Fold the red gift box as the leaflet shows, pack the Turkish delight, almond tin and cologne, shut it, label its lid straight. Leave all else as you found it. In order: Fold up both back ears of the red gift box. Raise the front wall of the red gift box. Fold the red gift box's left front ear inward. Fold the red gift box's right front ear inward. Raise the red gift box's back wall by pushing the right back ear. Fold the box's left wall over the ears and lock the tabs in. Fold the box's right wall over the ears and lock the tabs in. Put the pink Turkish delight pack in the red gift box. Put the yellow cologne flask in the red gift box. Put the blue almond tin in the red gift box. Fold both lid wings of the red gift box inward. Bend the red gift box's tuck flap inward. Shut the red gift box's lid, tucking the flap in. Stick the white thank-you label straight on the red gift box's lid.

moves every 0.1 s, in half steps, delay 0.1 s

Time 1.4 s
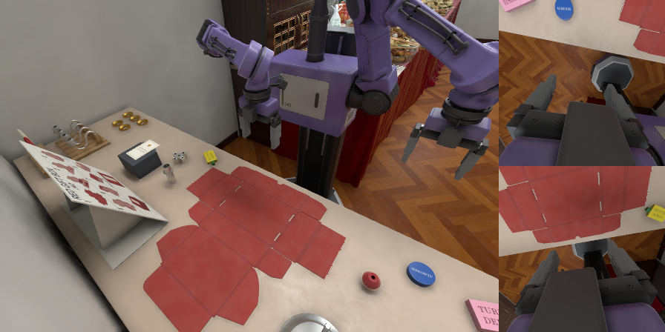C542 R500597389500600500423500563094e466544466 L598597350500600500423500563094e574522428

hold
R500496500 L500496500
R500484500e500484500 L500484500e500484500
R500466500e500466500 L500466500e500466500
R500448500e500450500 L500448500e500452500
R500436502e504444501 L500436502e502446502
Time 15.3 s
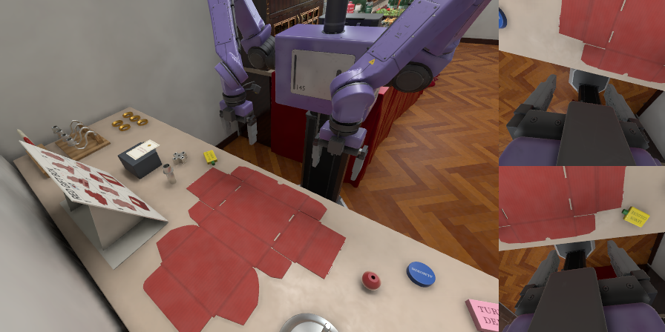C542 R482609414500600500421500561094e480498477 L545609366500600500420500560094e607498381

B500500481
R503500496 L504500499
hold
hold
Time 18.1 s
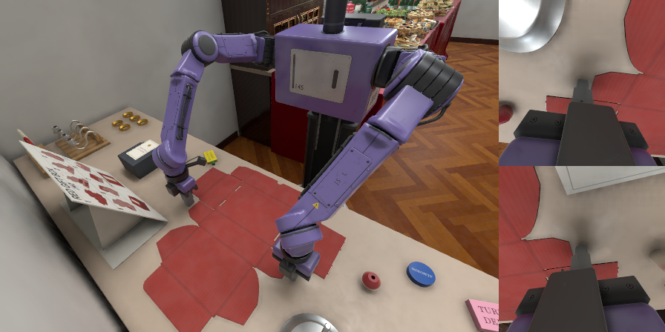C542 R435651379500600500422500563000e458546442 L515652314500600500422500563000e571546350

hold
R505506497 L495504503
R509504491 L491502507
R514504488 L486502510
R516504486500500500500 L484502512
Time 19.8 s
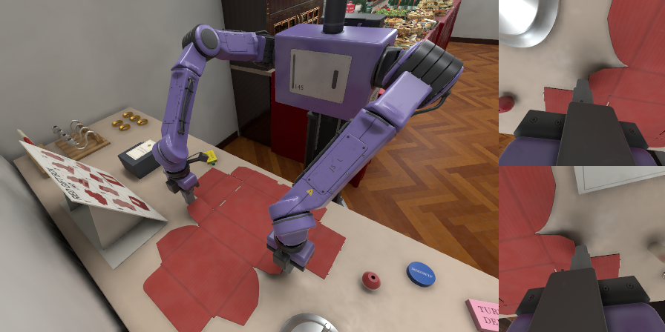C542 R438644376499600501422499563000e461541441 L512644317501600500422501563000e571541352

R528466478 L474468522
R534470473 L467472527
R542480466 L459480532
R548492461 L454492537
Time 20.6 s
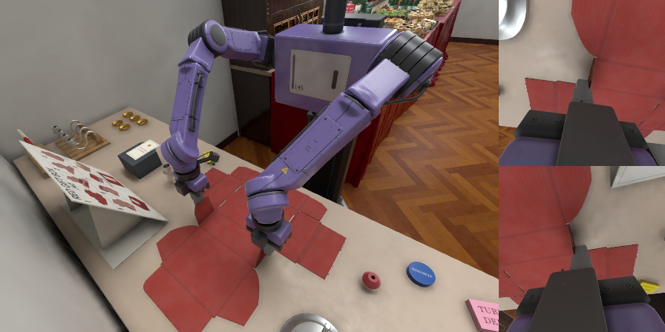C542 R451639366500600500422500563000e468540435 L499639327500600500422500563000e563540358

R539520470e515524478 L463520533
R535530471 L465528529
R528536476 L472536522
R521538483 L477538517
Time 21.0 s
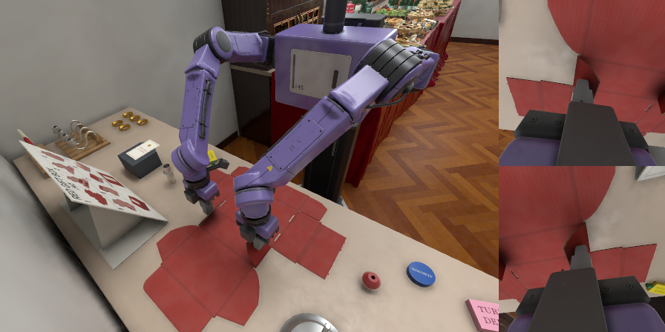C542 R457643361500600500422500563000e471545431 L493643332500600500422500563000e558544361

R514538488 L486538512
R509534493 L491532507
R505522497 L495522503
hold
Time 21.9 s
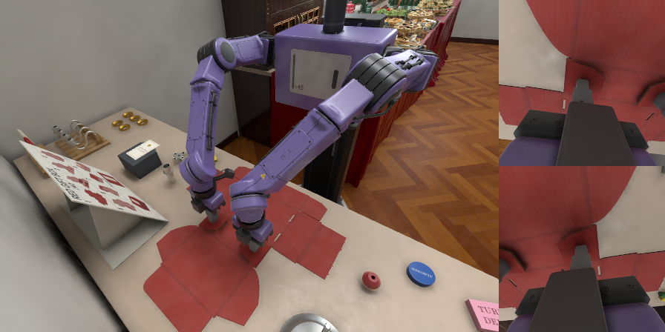C542 R459649359500600500422500563000e472548429 L491649333500600500422500563000e556548361

R468430525 L535430471
R460424536498494500540 L550424467500504500500
R466414537494466499540 L564416490500530500500
R486410526488432498540e459438567 L575416524500562500500
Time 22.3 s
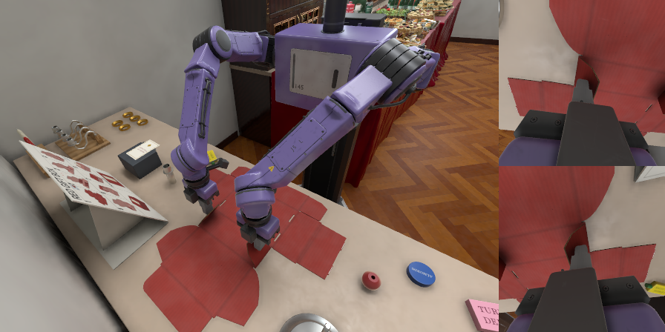C542 R453637364500600499421500561026e468538436 L497637329500600500423500564000e564537358

R527426496484408498530e468464550 L582438573500584500500
R564452465482398499500e483492522 L582468612500590500500
R592484439482394499500e498522488 L576498639500592498500
R603508425482394499500e505544470 L564516649500592498500
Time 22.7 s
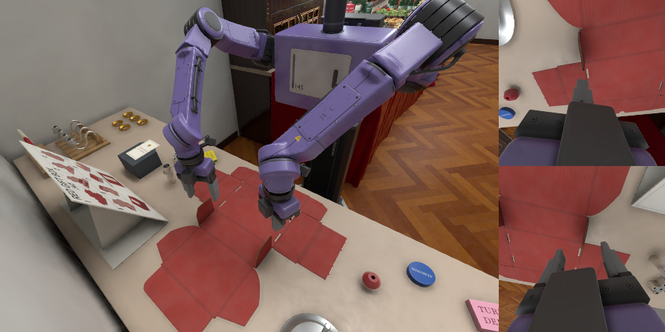C542 R459626362503599491401505512070e464534441 L511628341499600499460500592000e578522359

R603532421482394497500 L551528654502592498500
R599550424482396497500 L541534658502590498500e494488513
R594568429482398497500 L536538659500590498500e477494517
R585578436482406497500 L535542657500588498500
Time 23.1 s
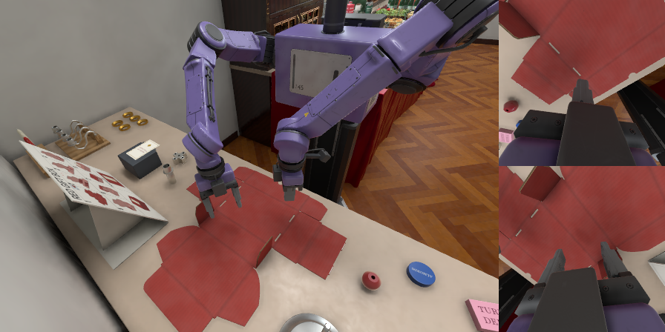C542 R476631349512598486413504450070e467547433 L519632367500600500514500599000e579519362

R560588454488434498500 L532552647502582498500
R536588475492466499500 L527562628502574498500
R514572490 L519570588502550500500
R505552497 L511566548e445532518
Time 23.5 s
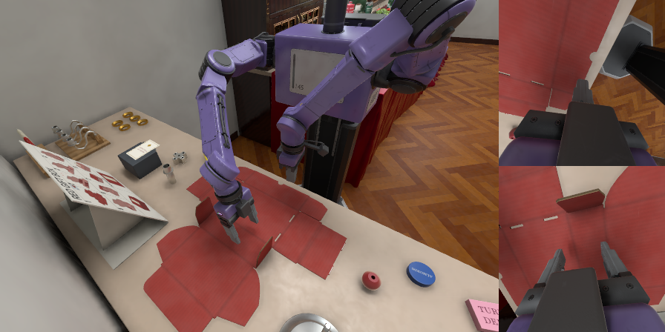C542 R486645342519597485437501422070e472561427 L524641392500600500558500582000e568521367

R500534498 L505546517
R502526498
hold
R500516500
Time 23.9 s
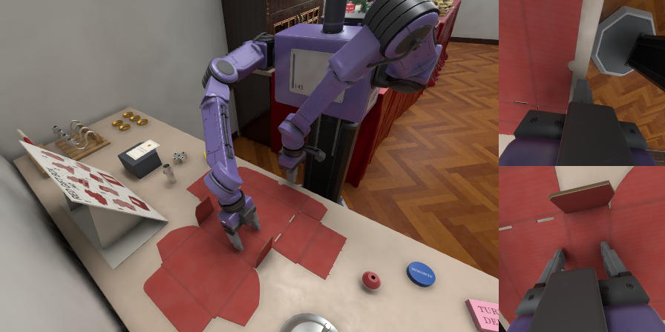C542 R486650342519597484437500422070e473564427 L526649396500600500563500578000e563524368

hold
hold
hold
hold
L497502495
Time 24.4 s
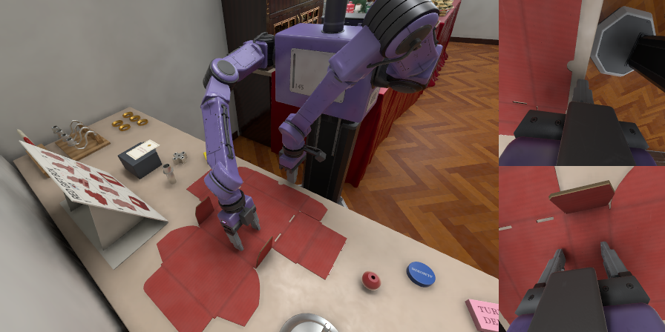C542 R486650342519597485437500422070e473563427 L526649396500600500563500578000e563524368

L497502493
hold
hold
L498500498
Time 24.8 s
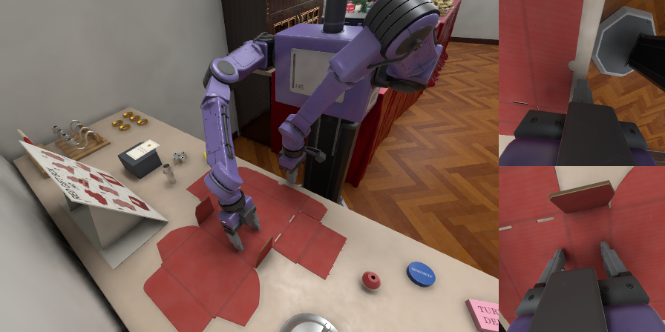C542 R486650342519597485437500422070e473563427 L525649395500600500563500578000e563524368

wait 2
R500518500 L497508495
R500520500 L497516493
L495518491
L492514489
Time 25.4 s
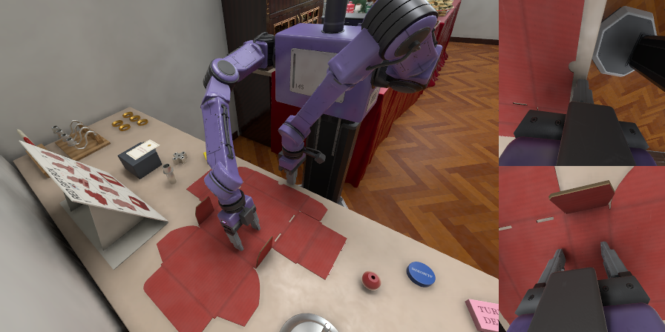C542 R486650342519597484437500422070e473564427 L525651395500600500563500578000e562525368

L488508484
L486504484
L490500486
L493498491
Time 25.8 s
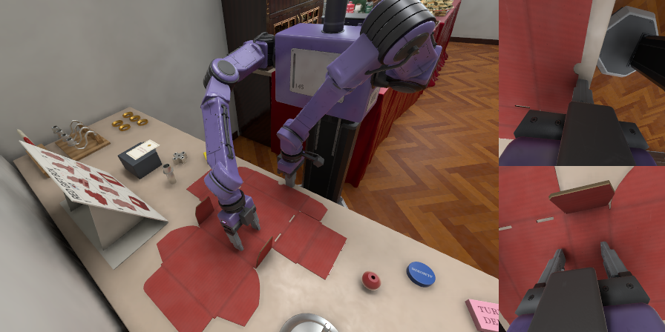C542 R486650342519597484437500422070e473564427 L524651393500600500563500578000e562527367

L493494491
L493490491
L491484491
L491480491
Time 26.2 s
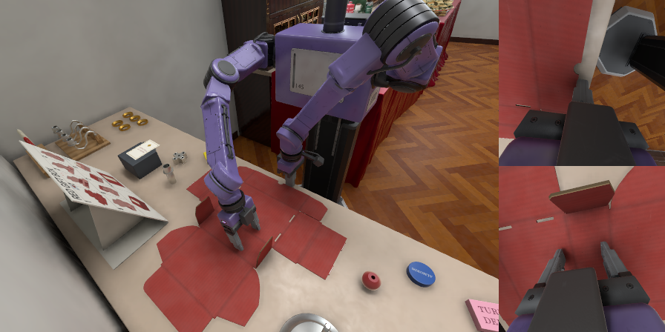C542 R486650342519597484437500422070e473564427 L524650393501600501563499578000e563526366

L489476490
L490476488
L488474486
L486470484
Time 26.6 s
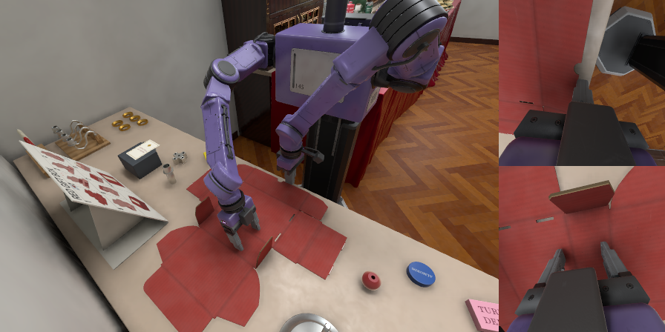C542 R486650342519597485437500422069e473564427 L523646393501600501563499578000e566524366

L483466479
R502522500 L478464474
L473466467
L468468461
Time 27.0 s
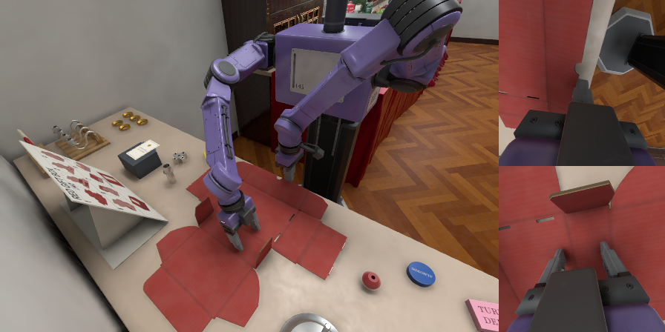C542 R486650342519597484437500422068e473564427 L522640390501600501563499578000e570522364

L463472454e519506481
L457478449
L454490442
L450502440
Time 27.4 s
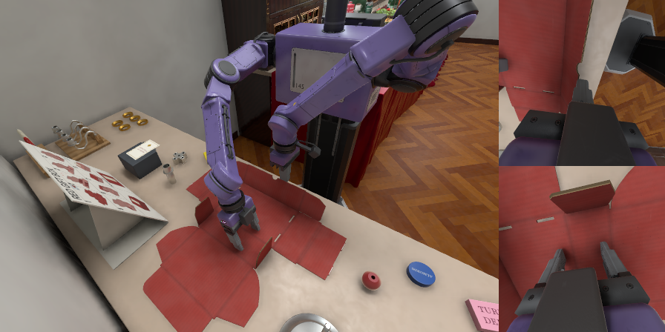C542 R486650342519597484437500422068e473564427 L516635383501600500563499578000e573524361

L454508442
L456512445
L459522449
L461532452
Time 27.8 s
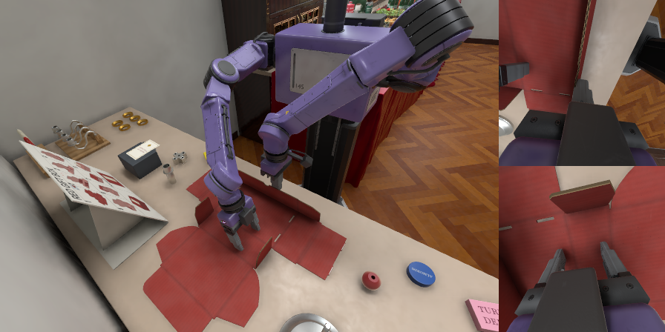C542 R486650342519597484437500422068e473564427 L509637375500600500563500578000e571528359

L466540456
L471544463
L481536477
hold
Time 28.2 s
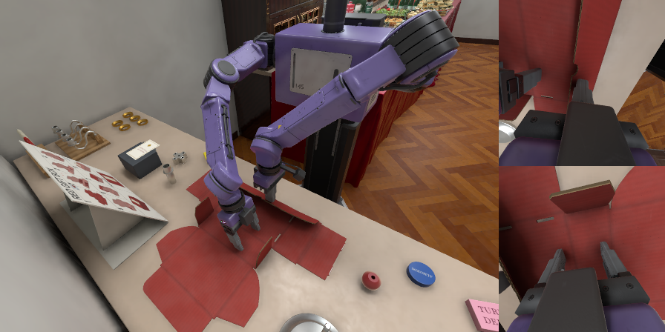C542 R486650342519597484437500422068e473564427 L504642369500600500563500578000e568534357

hold
hold
hold
hold
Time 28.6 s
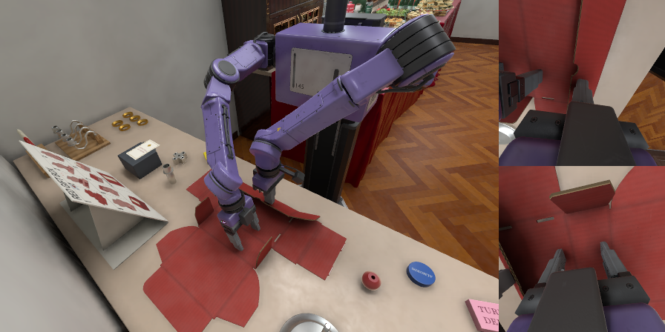C542 R486650342519597484437500422068e473564427 L504642369500600500563500578000e567534357

hold
hold
hold
hold
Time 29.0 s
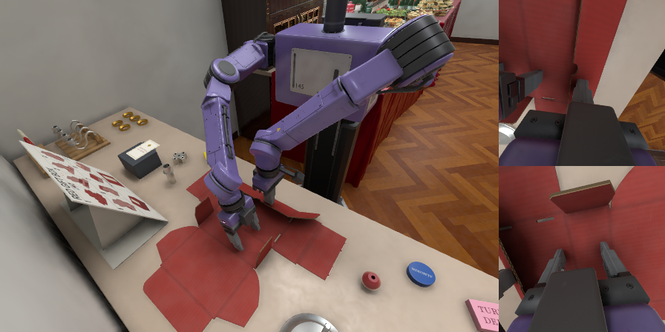C542 R486650342519597484437500422068e473564427 L504642369500600500563500578000e567534357

hold
L512484514e512486500
L529462535e528462504
L546456556
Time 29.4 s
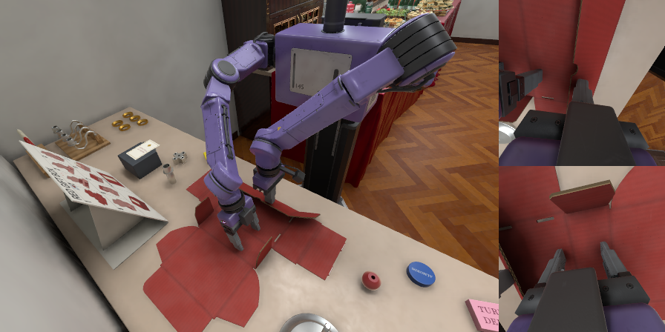C542 R486650342519597484437500422068e473564427 L506640371500600500563500578000e569532358

L553468563
L553490565
L554508557502500498533
L571518527504500501500
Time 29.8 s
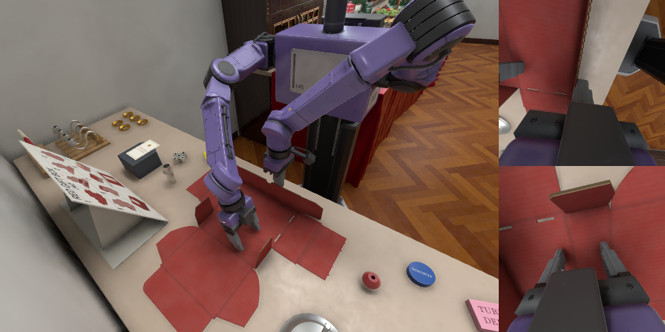C542 R486650342519597484437500422068e473564427 L515636382500600500563500578017e572524361

L591520490505500505500e560484477
L604518457507500507500e591490459
L604516439509500507500e608500452
L600514430509500507500e620508454
